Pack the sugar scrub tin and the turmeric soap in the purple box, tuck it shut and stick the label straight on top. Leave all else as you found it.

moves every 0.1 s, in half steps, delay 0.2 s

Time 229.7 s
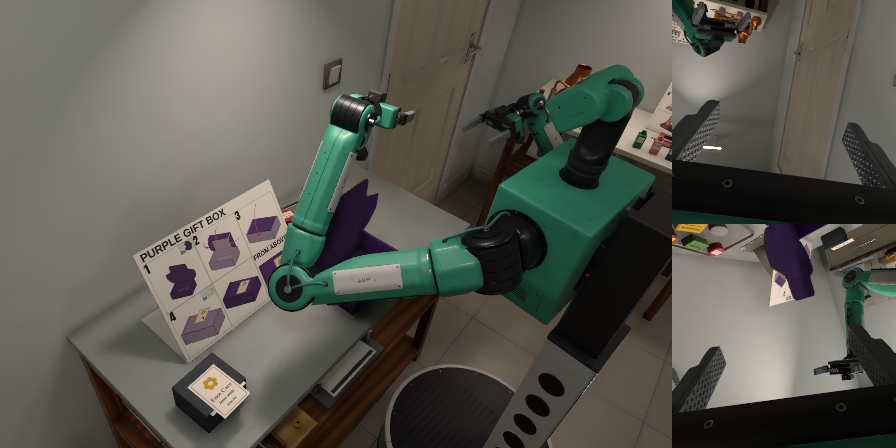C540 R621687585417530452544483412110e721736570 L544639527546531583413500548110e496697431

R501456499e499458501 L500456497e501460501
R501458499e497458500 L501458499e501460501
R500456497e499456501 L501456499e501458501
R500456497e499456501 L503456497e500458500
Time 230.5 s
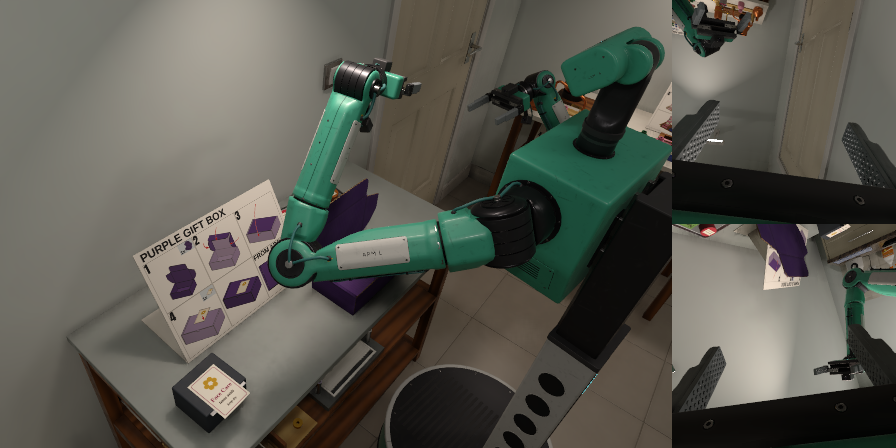C540 R621670585417530452545483412110e721718570 L543621527546531583413500548110e496679430

hold
hold
R500498497
hold
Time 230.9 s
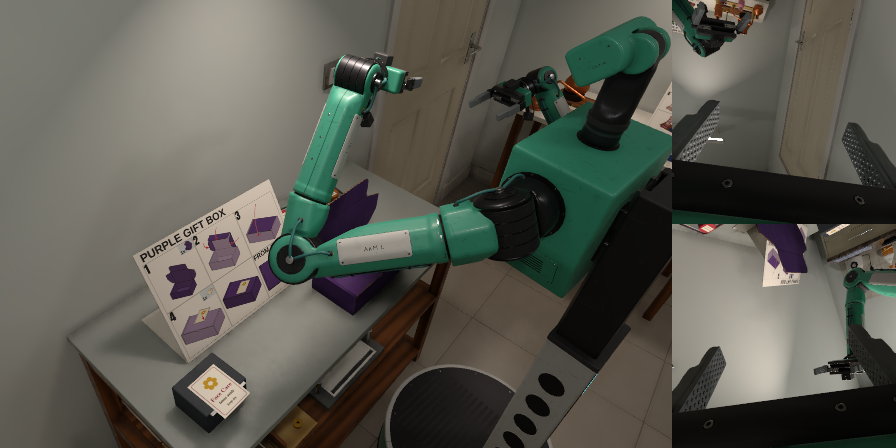C540 R622667585417530452544483412110e721714569 L544619527546531583413500548110e496676430

hold
B498503502
L500498497 B493512509
B484525519
B477537527
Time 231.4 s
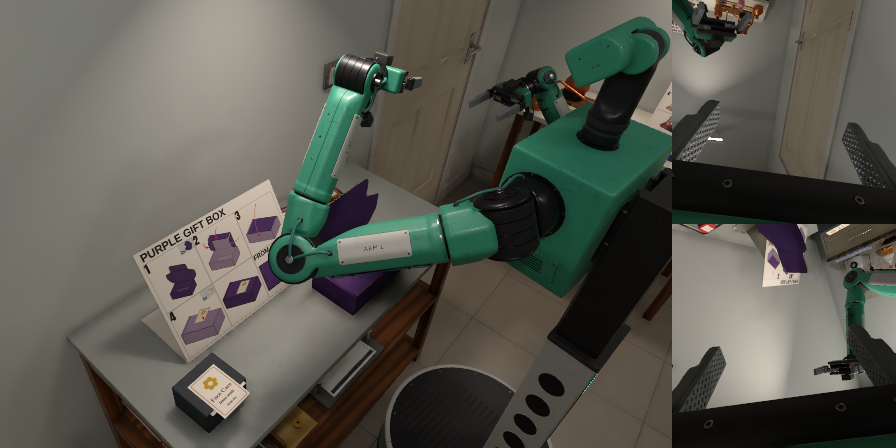C540 R621667585417530452545483412110e721714568 L543619527546531583412500548110e496675429

B472544532
B471546533
B474541530
B481531523
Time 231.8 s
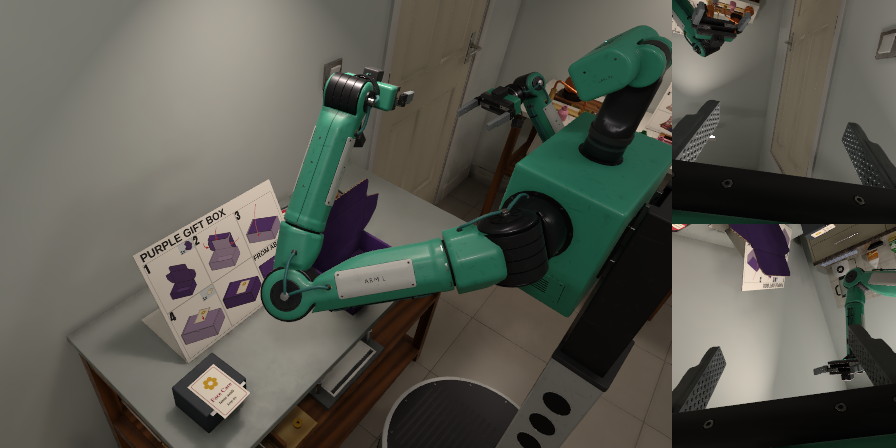C540 R608667565421530446551483416110e708714557 L534619502540531586409500542110e495676401

B489517513
hold
hold
hold
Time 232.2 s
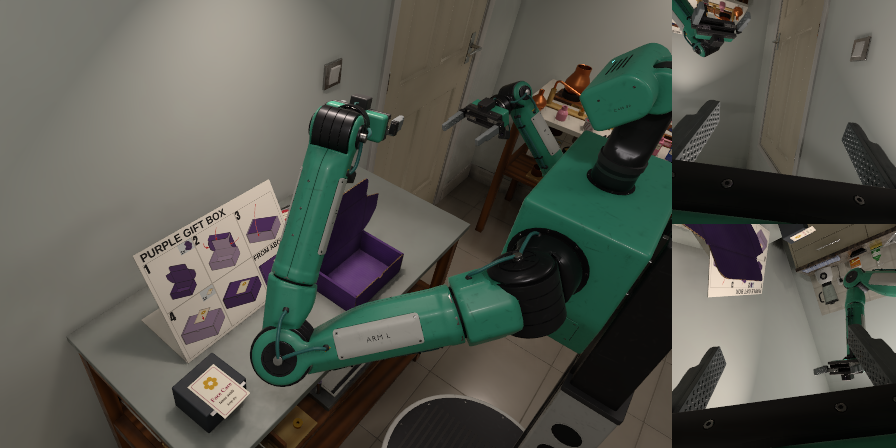C540 R596667546425530441557484419110e697714546 L527619478534531589407500536110e495675376

hold
hold
hold
hold
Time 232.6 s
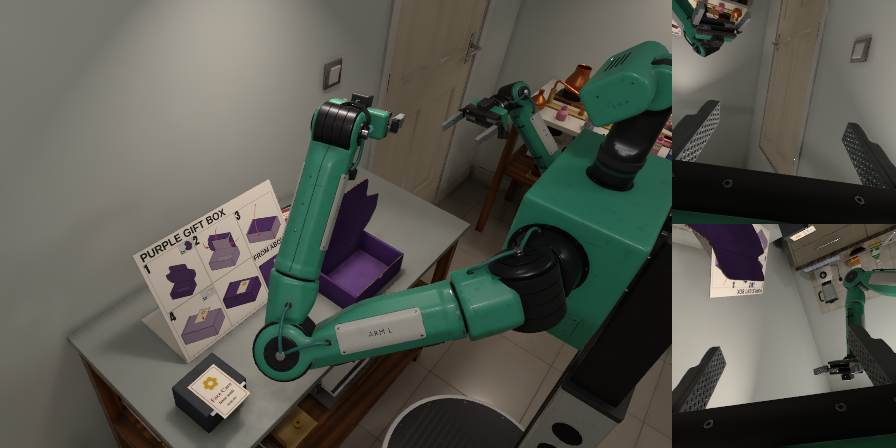C540 R597667548425530441557483419110e697714546 L528619480534531589406500535110e495675376

hold
hold
hold
R512512506492498499460 L506522501502498496460
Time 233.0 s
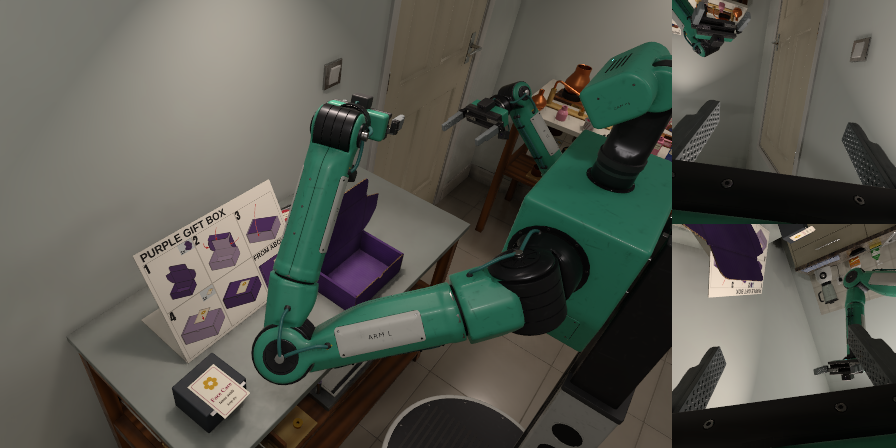C540 R597667547425530441557483419110e697714546 L528619479534531589406500535110e495675376

R523528518483494497460 L509548509505498494460
R533542528475492496470 L512570513506496491460
R539546533468494494500 L512582513508496487460
R542546534465496493500 L512592506508494484500
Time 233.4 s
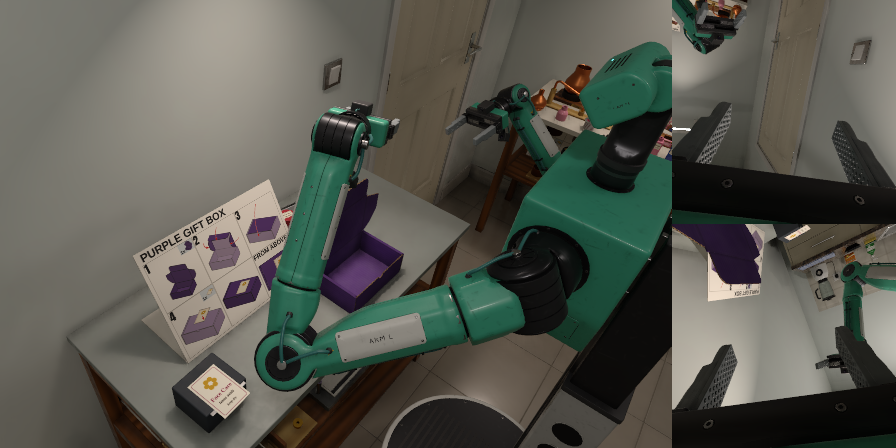C540 R599670549426527438558478422078e699715543 L528624480534529590406502535080e497680374

R542542531462496493500 L513596498510494483500
R543536528462498493500 L511598487511494482500
R542532527463502490500 L507600480510496480500
R540528525463504490500 L506596471511496477500
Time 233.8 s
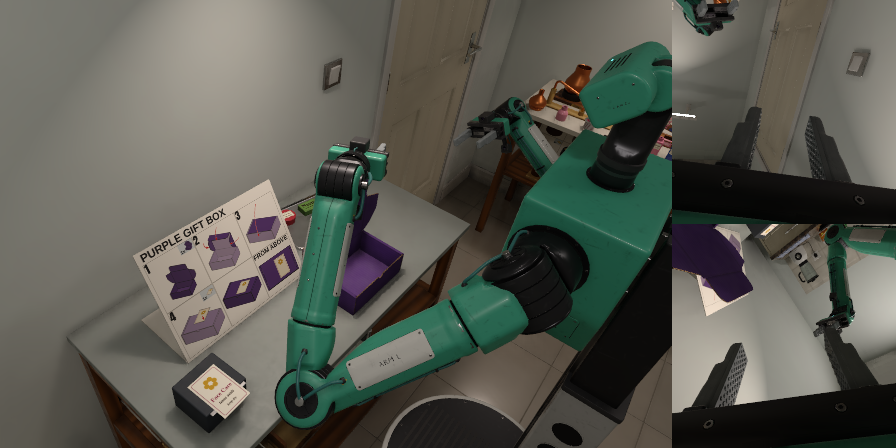C540 R608680557430513430559456432069e703718537 L531643482533520592406510532040e508697365

R538524524464506492500 L504594465511494475500
R535522524466508490500 L501592457510494473500
R533518521465510489500 L499588451512494472500e623554438
R530516520463510490500 L496582444512492469500e633550448
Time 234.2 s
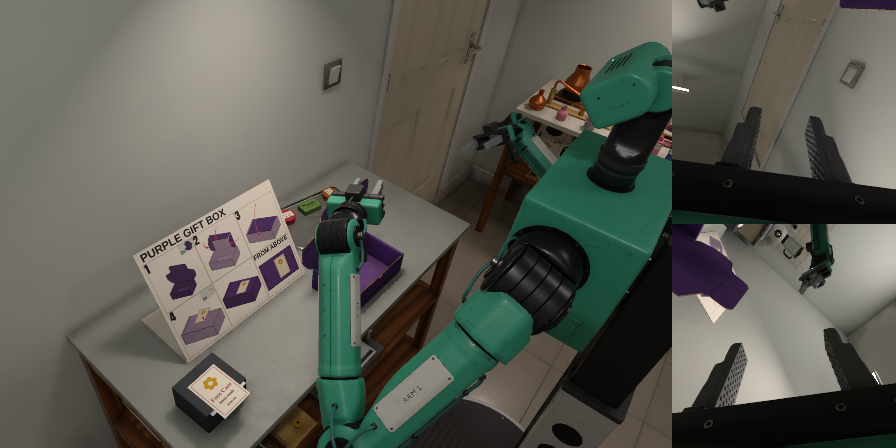C540 R616687563428498431554436446069e708720531 L532664477532506595407523529040e528713349

R530514520464510492500 L494578440511492467500e637542457
R527512520466512490500 L490570438511492467500
R523512518466514490500 L487564438511490467500
R519512519466514490500 L484558440510488466500
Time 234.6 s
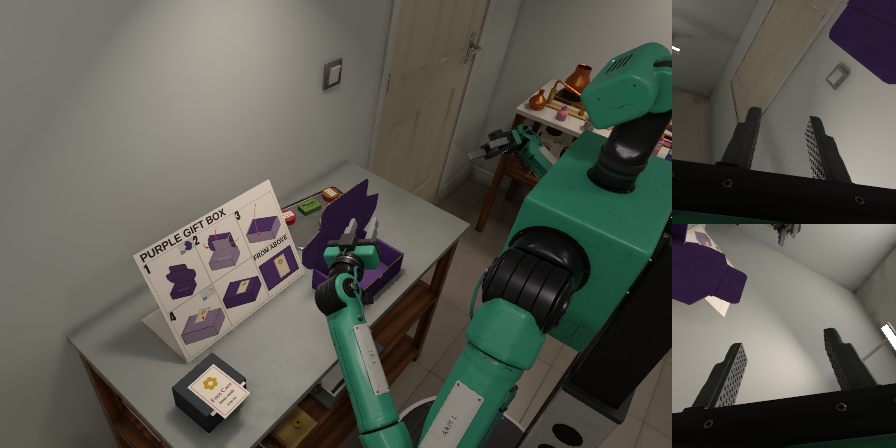C540 R623691568423485438545419462069e713720525 L531683466526492596413542527040e556723336

R519510519466514490500 L482550441510488466500
R516510518467516489500 L480544445510488466500
R513510518469518491500 L478538449508488467500
R509510519467518492500 L477534452506486468500
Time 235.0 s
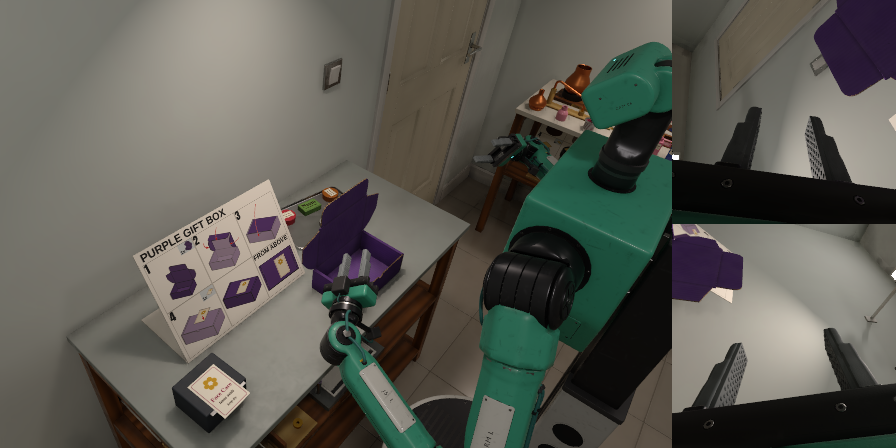C540 R628694573414477454534408483069e720720517 L527697451512479597425562523040e585726331

R506510518467518492500 L474532454505486466500
R503510515467518492500 L474526457505484466500
R501510514467518492500 L473524463504484468500
R497510517467518492500e513500471 L472522468502484469500
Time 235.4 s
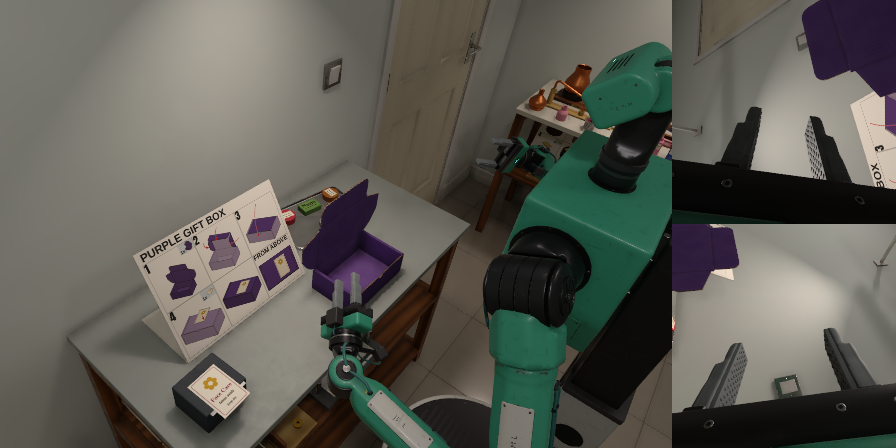C540 R629696576409474469528404499069e722720511 L522703443498474597438576520040e595725330

R495512516469518491500e513498473 L472522471501482467500
R492514516469518491500e516496474 L471518477499482468500
R488514514467520492500 L471516481499482468500
R485516513467520492500 L469514485498482467500
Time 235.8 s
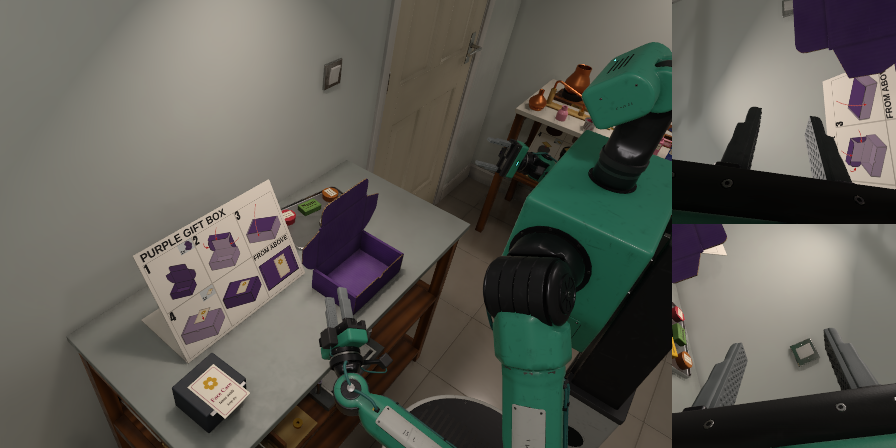C540 R629700581404475491522405522069e727719504 L515709435478476594459590513040e603722328

R479516513469520491500 L470516490496482468500
R477518512469520491500 L469514495495482469500
R475518513467520492500 L470512500494482468500
R471520511467520492500 L471512504494484468500
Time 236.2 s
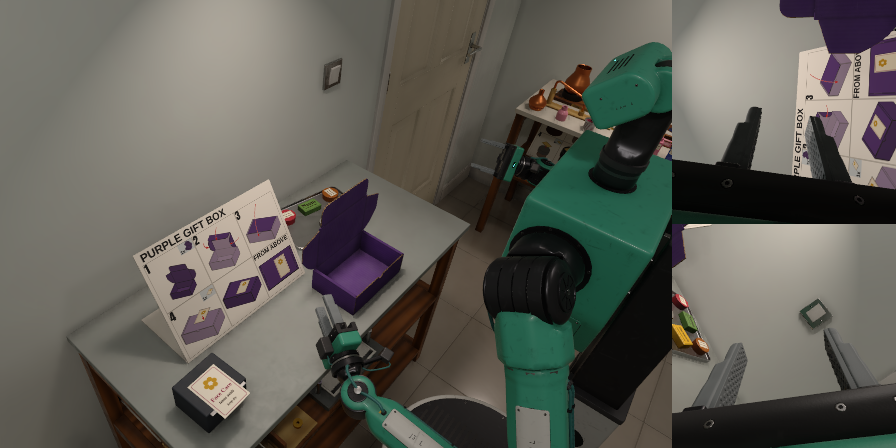C540 R625703584402480508521410539069e729718501 L510712433463484591477597508040e603720324

R465522510469520491500 L473512510492484469500
R463524510469520491500 L472510516492484469500
R460524510467520492500 L474510522491486467500
R457526509467520492500 L476510525489486468500
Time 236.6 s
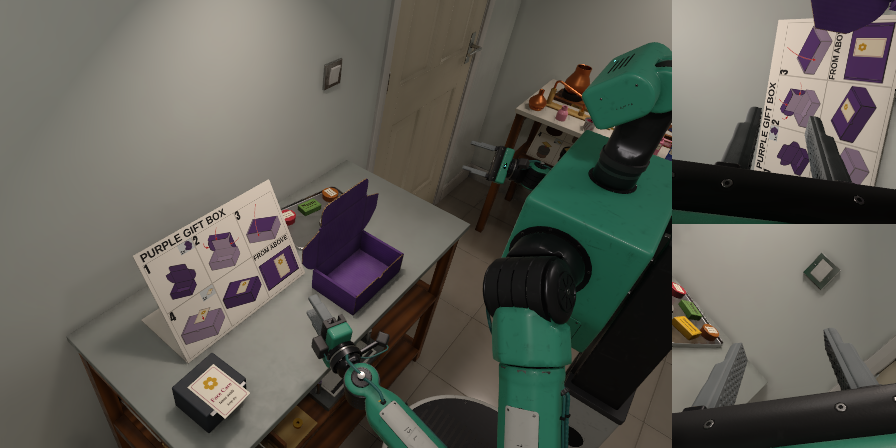C540 R619707586404491526523421556069e734713503 L504715434449499586500600501040e588711313

R454530509469518491500 L478510528488486467500
R449532508469518491500 L479510533488488467500
R445532506467518492500 L480510534486490468500
R444534504466520490500 L483510537484492467500
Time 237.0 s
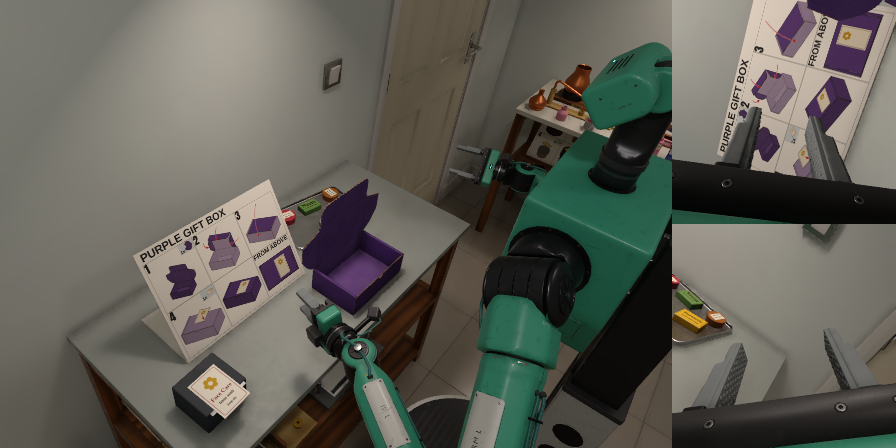C540 R610713589408504540528435570069e738703517 L498718439442518580524597496040e558696307

R441536504467520489500 L485510541485494466500
R439536505468518486500 L486508542485496466500
R439538505468518486500 L490506544485498466500
R436540504468516486500 L494504546485500466500
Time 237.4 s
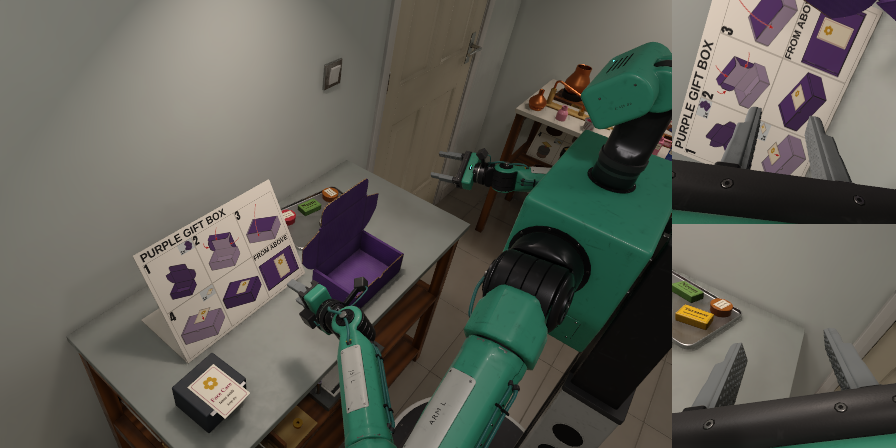C540 R595722590417523551536453581069e728689547 L493721448445543571550586487040e531688318

R430542502466516488500 L497504547485504466500
R425540503467516485500 L498502548485506466500
R420540502467516485500 L500500547485508466500
R416538504468514484500 L501498546488512467500
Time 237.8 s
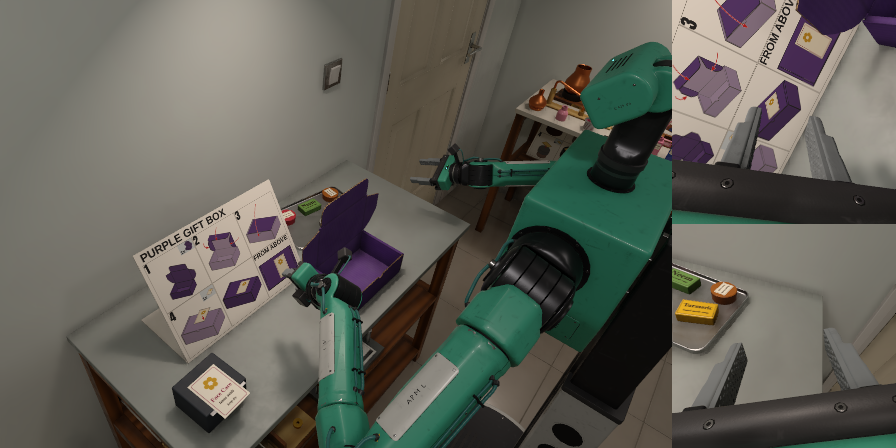C540 R582730592425540553543468584069e715692555 L492722456456561566567571479040e522689327

R415538505468514484500 L503496542489514468500e466508562
R413536507470516482500 L504494539488516469500e469508562
R410534509470516480500 L506490535488518469500
R408530513470516480500 L505488531490518470500
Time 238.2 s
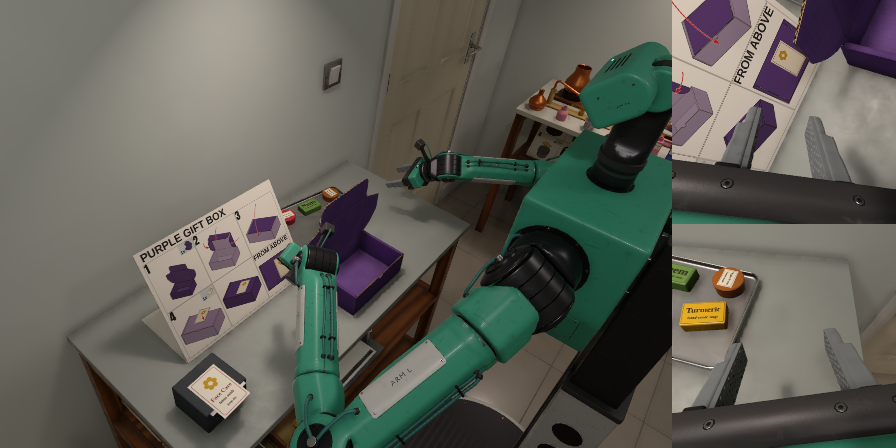C540 R564739593437561549550482585069e692702560 L491722466477575561580551468040e514690340

R406526514471518481500 L504488526490518470500
R405524512473520480500 L504486522490520470500
R405518512476520481500 L503486520492520471500
R410516509475522483500 L504486519490520473500
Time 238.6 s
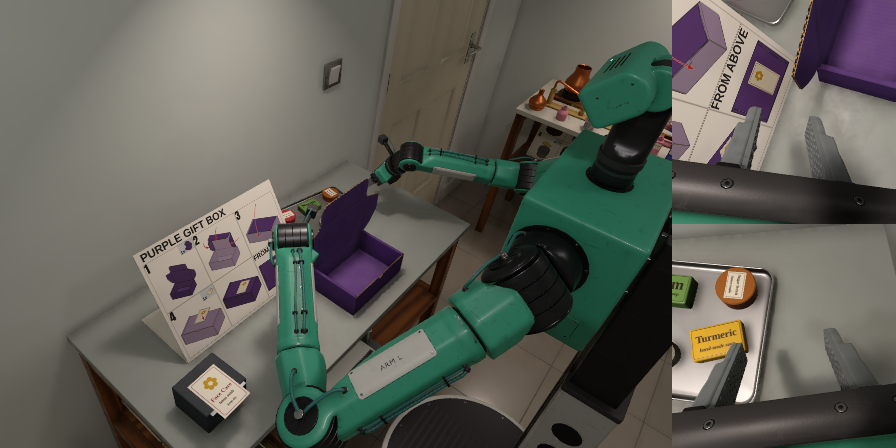C540 R544746596453578541558493581069e662706560 L492721473503583556584529454040e508690352

R419514505478524487500 L505486516490518473500
R440510499483520490500 L505488514493512478500
R462506496490516493500 L504492509497508485500
R483502497495508496500 L505494504497504492500
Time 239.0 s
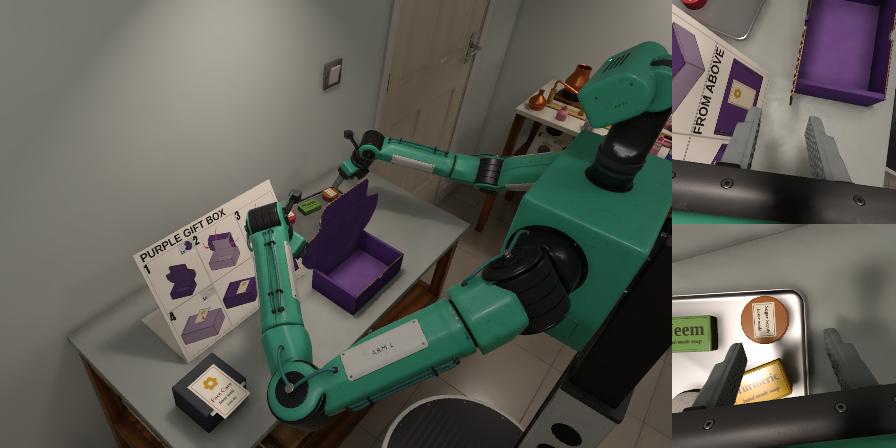C540 R524750599470590531570499571069e631702555 L492718478528583548580507441040e504690364

R497500500
hold
hold
hold
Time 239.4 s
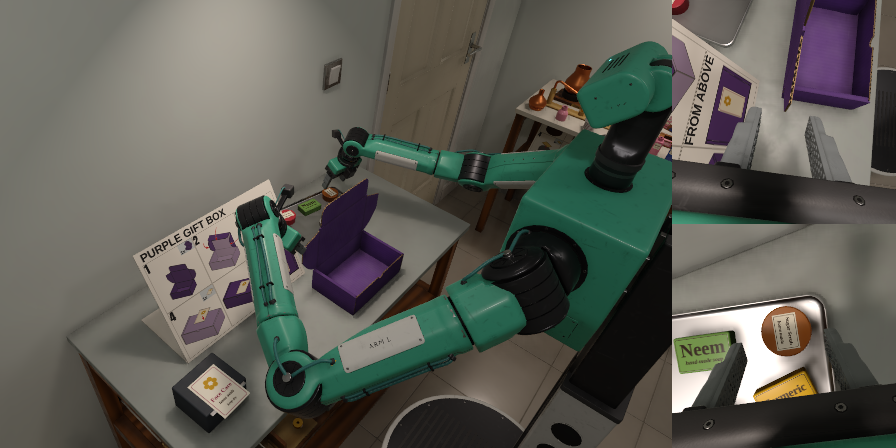C540 R518751598475593528575500567069e621698552 L492717479536582545578500438040e503690368

hold
R504496499
hold
R504496499 L503496498
hold
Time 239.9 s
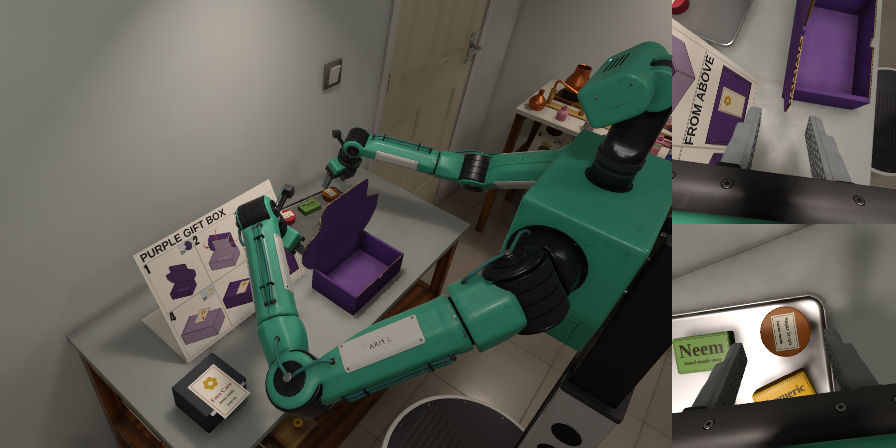C540 R518751598475593528575500567069e621699552 L492717479536582545578500438040e503690368

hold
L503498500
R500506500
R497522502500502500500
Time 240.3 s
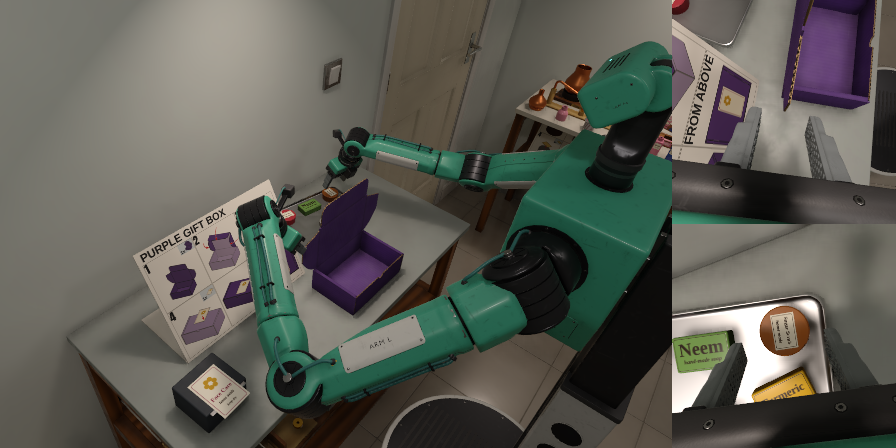C540 R519751598475593528575500567069e621699552 L492717479536582545578500438040e503690368

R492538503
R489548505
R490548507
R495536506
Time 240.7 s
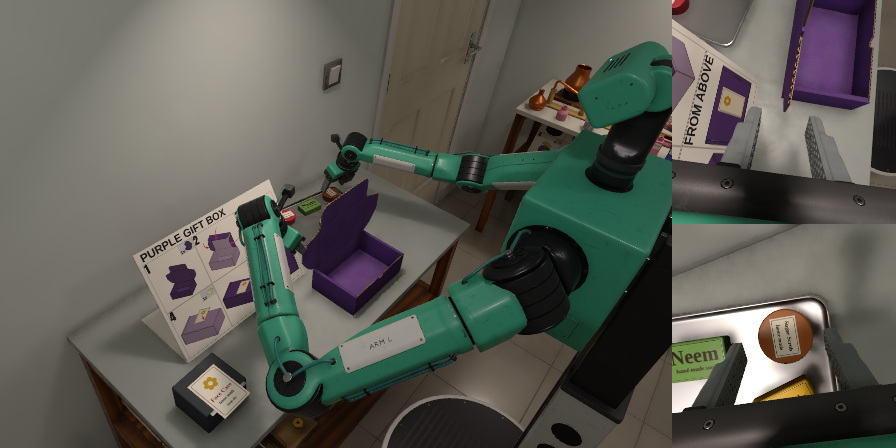C540 R517759599476593528575500566069e617699550 L492717479536582545578500438040e503690368

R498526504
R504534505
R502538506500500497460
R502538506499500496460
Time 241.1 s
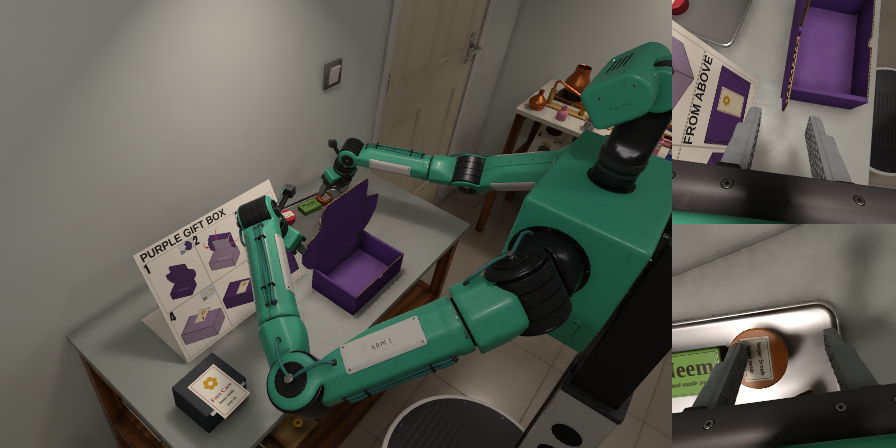C540 R515762600473592528575502566069e614698548 L493716478536582545578500438040e503690368

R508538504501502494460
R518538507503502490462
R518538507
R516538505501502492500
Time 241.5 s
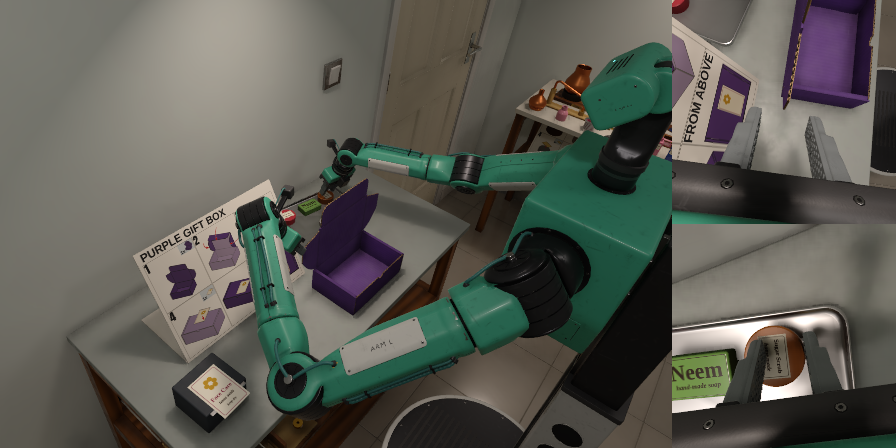C540 R513762600472592527574503567031e613697547 L492717478536582545578500438040e503690368

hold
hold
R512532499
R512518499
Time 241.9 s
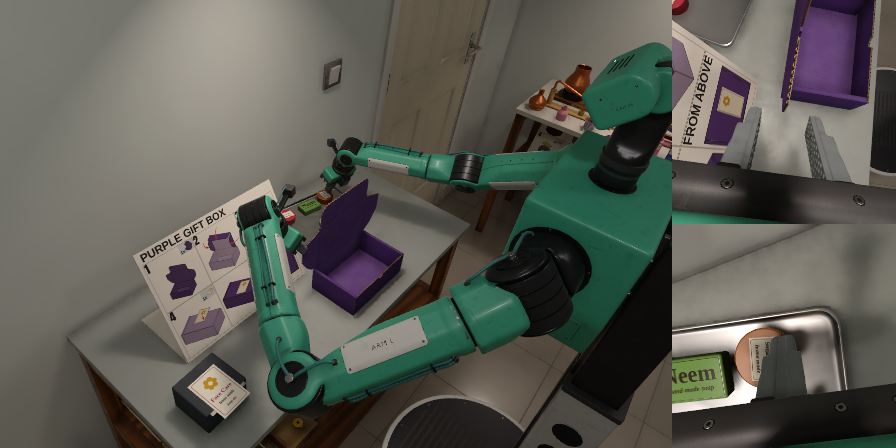C540 R514762601474592529575501566000e612696547 L493717479536582545578500438040e503690369

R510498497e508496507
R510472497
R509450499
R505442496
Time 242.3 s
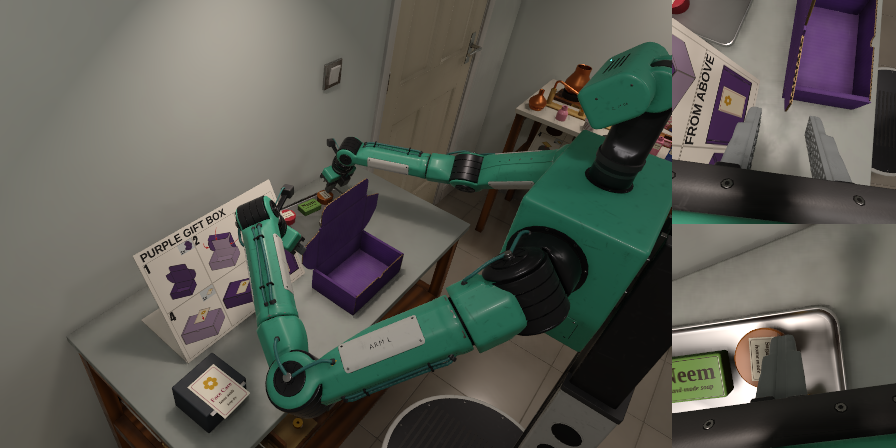C540 R515761601476593528575499566000e613697548 L492717479536582545578500438040e503690368

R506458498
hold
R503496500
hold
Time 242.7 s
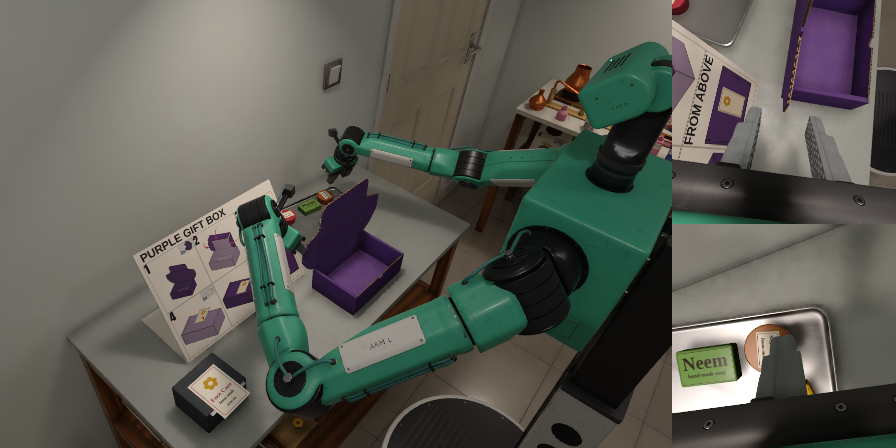C540 R515752601476593528575500566000e616695551 L493717479536582545578500438040e503690368

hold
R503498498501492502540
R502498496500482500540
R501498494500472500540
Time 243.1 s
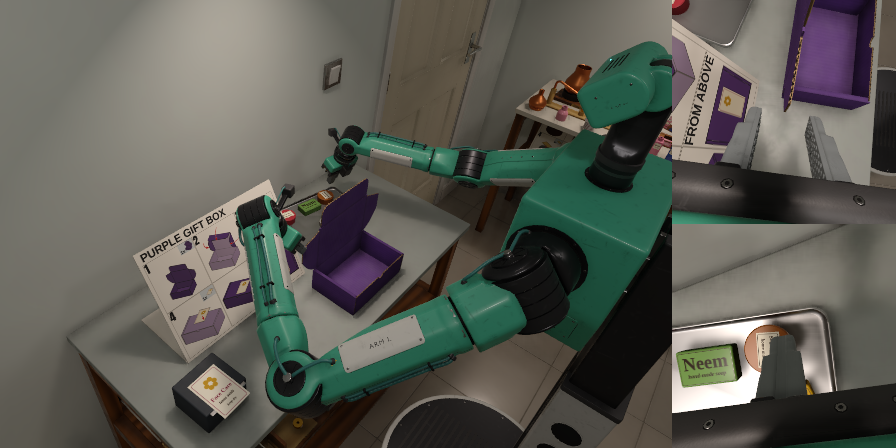C540 R515752601476593528575500567000e616695552 L492717479536582545578500438040e503690368

R500498493500464500540
R501500492499460498525
R501498492499460498500
R501498492500462500500
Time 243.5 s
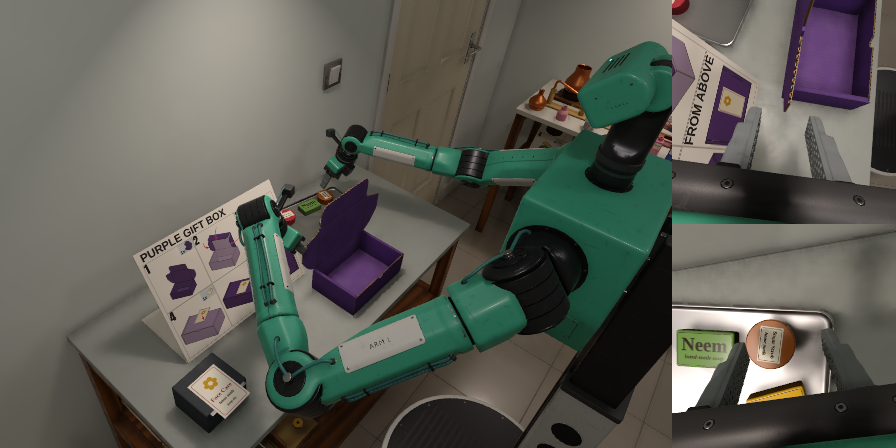C540 R515752600470593522558499582069e618696553 L492717479536582545578500438040e503690368

R501498492500462500500
R501498492499460498500
R501498492499460498500
R503498490499462498500
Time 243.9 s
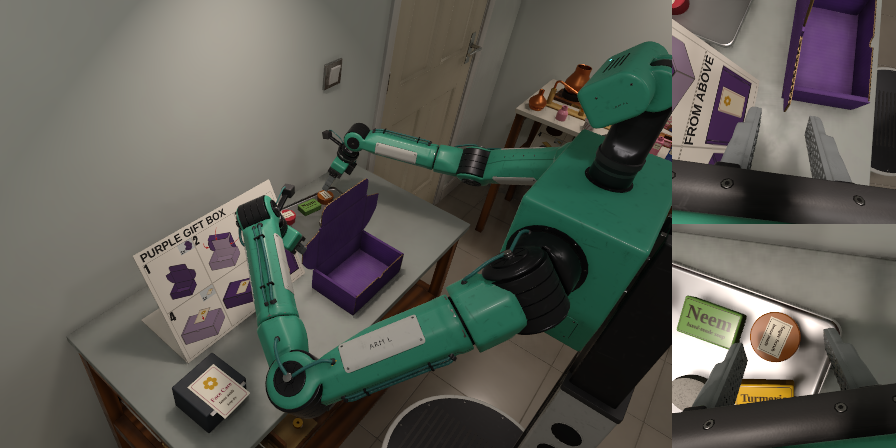C540 R515752598466593512532499595069e619695554 L493717479536582545578500438040e503690368

R503498490500464500500
R502498493500472500500
R504498495500480500500
R503496498500488500500
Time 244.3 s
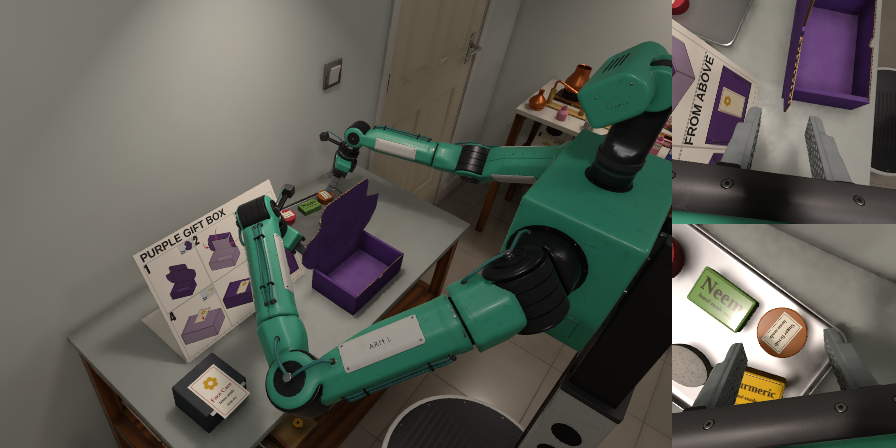C540 R514752596465594502505499600069e618693555 L492717479536582545578500438040e503690368

hold
hold
hold
R496522495
R489544495
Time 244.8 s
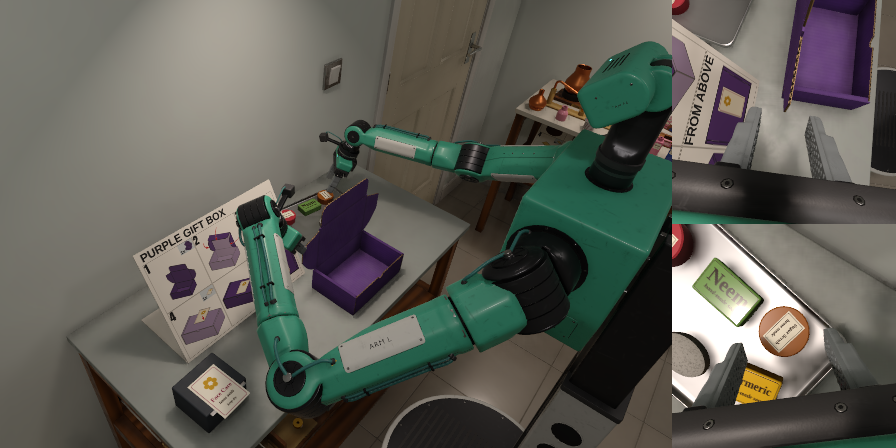C540 R515752596466594500497500600069e617692555 L493717479536582545578500438040e503690368

R488550497
R492538499500502500500
R496528498
R498518497
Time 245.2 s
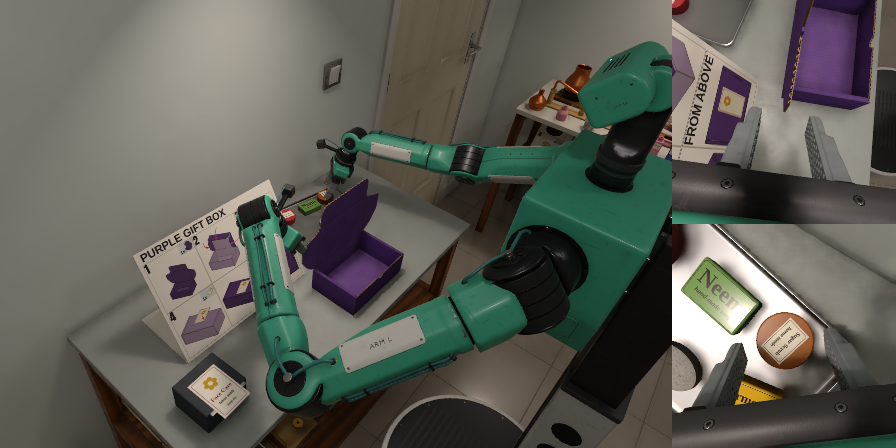C540 R512760596466594499497500600069e612692551 L492717479536582545578500438040e503690368

R499512498
R500508497
hold
R504498499
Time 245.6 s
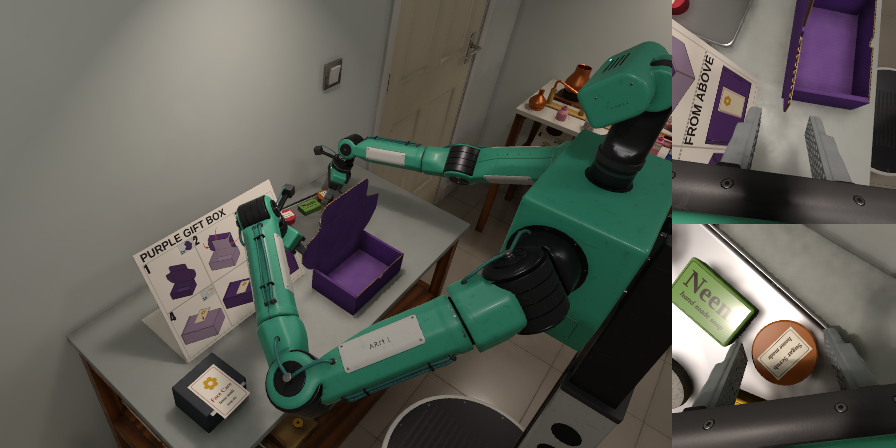C540 R511765596466594499498500600069e607690548 L493717479536582545578500438040e503690368

R504496499500500500460
R504496499498500501460
R505496496498500501460
R505496496500500500490
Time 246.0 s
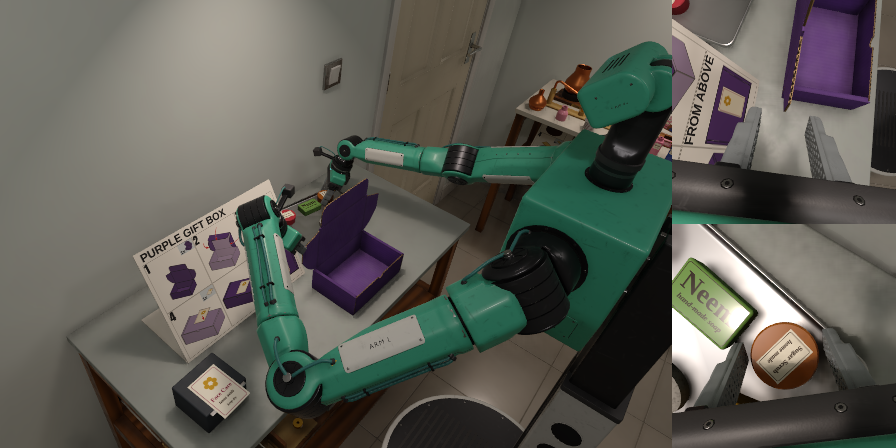C540 R511766596466594499498500600055e606690548 L493717479536582545578500438040e503690368

R506494498500500500490
R504482499500500500490
R504468499
R506452498
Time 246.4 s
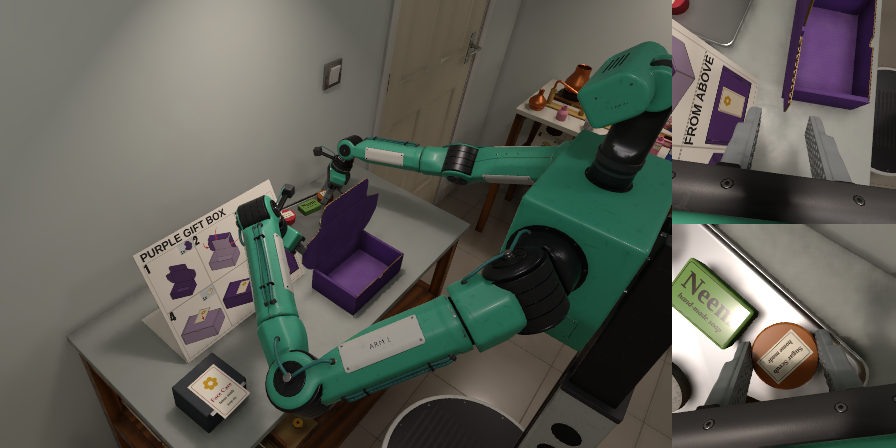C540 R511766596466594499498501600055e607690548 L492717479536582545578500438040e503690368

R505440496
R503442498e511484519
R503452498
R504472499
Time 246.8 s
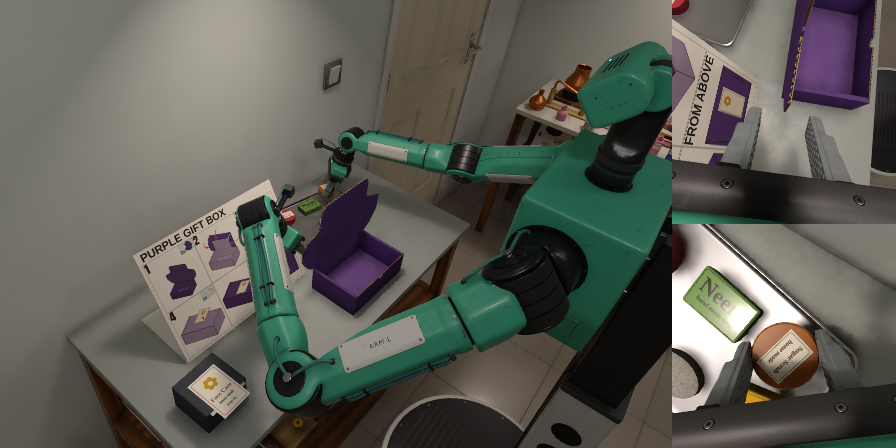C540 R511757596466594499498500600055e611691551 L493717479536582545578500438040e503690368

hold
hold
R518480487499498498500
R534462472496498498500
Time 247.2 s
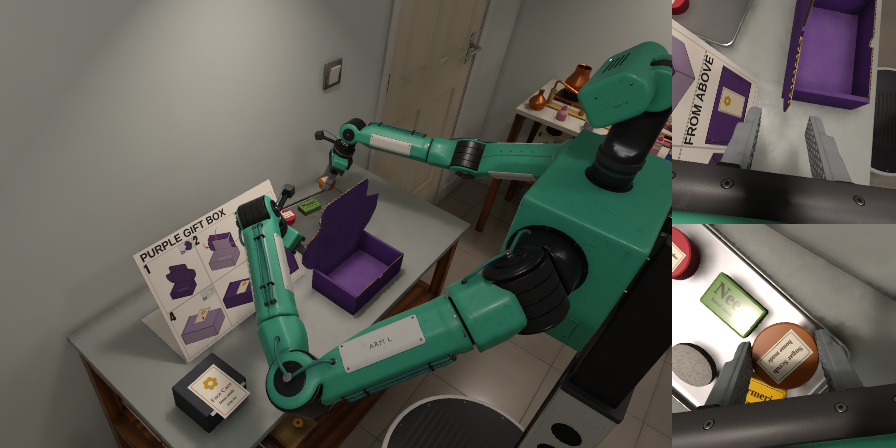C540 R511751596466594499498501600055e613689554 L492717479536582545578500438040e503690368

R551444458494498495500
R561434448491498494500
R566426442490498493500
R568426440490498493500
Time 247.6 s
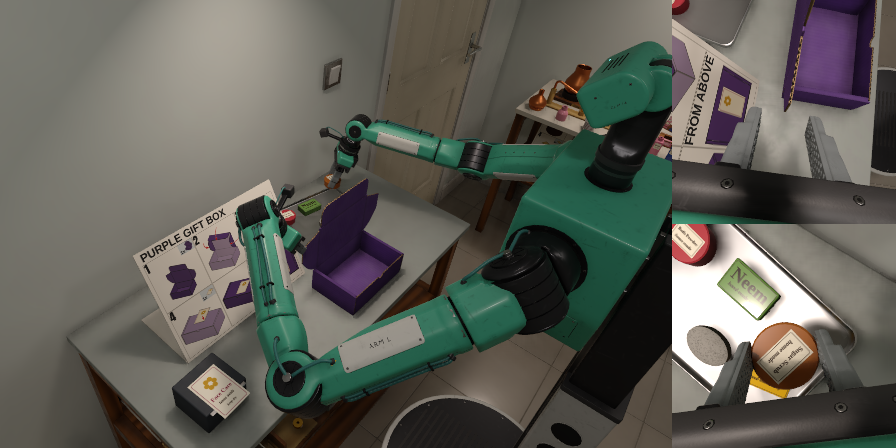C540 R517744590468595497497503600055e622692558 L492717479536582545578500438040e503690368

R568428438491498494500
R569430435492498496500
R568434430492498496500
R567436429492498496500
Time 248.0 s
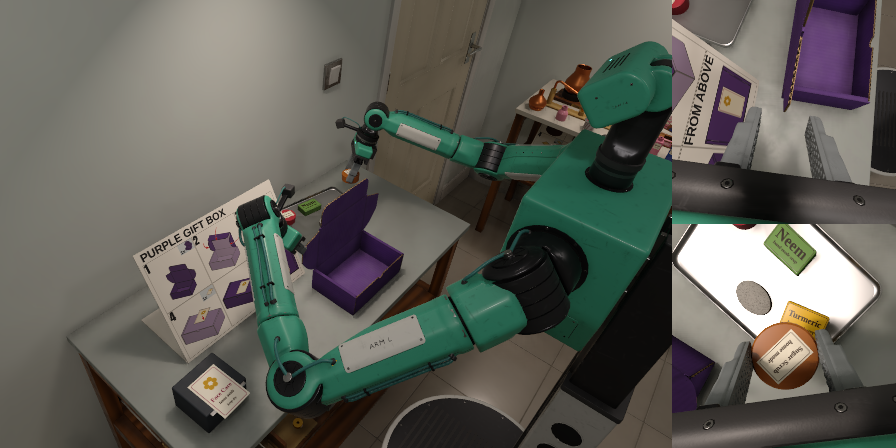C540 R530729578471595491497509600055e636695563 L492717479536582545578500438040e503690368

R565444423494500495500
R563450417495502496500
R558462410496502498500
R554474404496504498500e526500506
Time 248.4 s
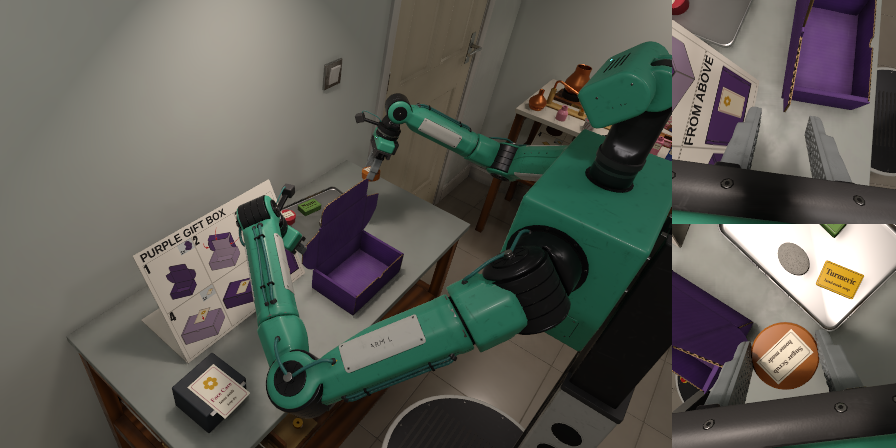C540 R544716563474595486497513599055e646696565 L493717479536582545578500438040e503690368

R540494399499506498500e519494509
R527512394500506500500e504510495
R509534397502506499500
R492548401503508500500
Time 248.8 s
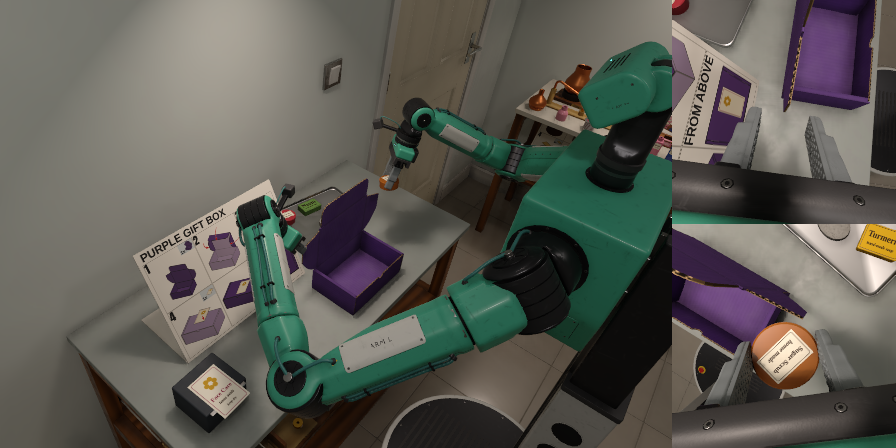C540 R555711541474596486501514599055e652698565 L493717479536582545578500438040e503690368

R477560411504510502500
R467566420504510502500
R459570431505510504500
R454574437505510504500
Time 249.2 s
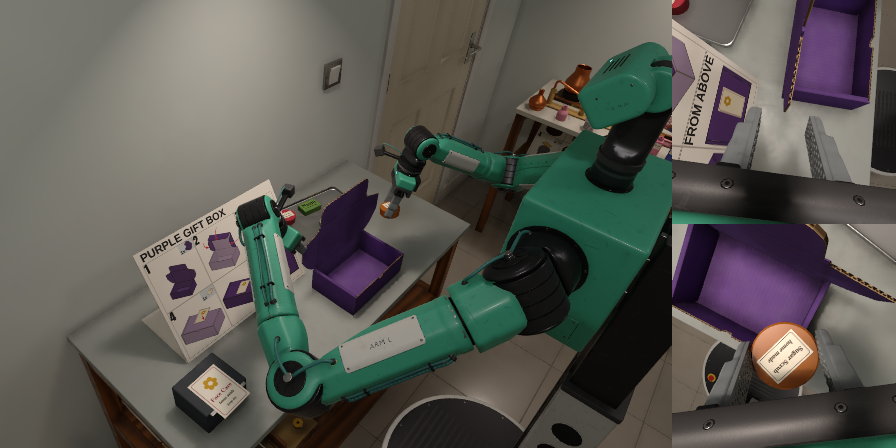C540 R552722520473596490507512599055e645707557 L492717479536582545578500438040e503690368

R449576443505508504500
R443576450508508504500
R440576455508510504500
R439576460508512504500e460532435
